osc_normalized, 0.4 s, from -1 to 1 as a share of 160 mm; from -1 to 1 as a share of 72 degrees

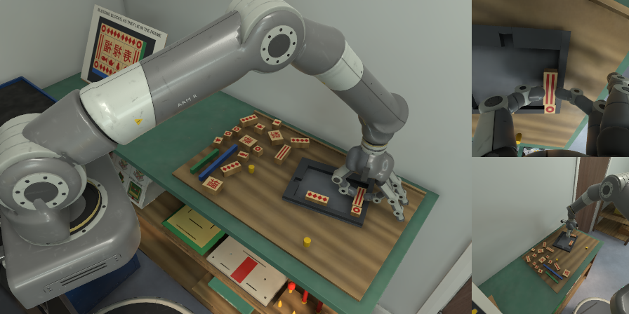R 737 -81 43, 3 -4 -100, 57 -82 5, 16, tips 0 -22 158, 30 110 169, 0 18 160, -30 108 169. Camera 123 -485 805, 36 64 -68, 87 -49 0

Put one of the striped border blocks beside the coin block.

[-0.001, -0.014, -0.006, 0.000, 0.000, 0.000, 0.76, 0.000, -0.024, 0.005, 0.000, 0.000, 0.000, 0.000, 0.031, 0.011, 0.000, 0.000, 0.000]
